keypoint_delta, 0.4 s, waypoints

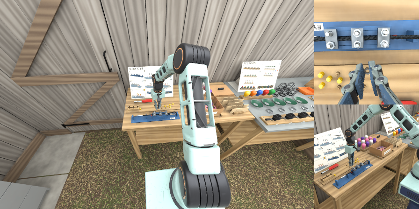R 5 655 592, 0 100 2, -94 0 -34, 12. Base. Camera 726, 0 73 69, 100 0 0

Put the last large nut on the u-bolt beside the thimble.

R558453454491500489512500506 B500500500
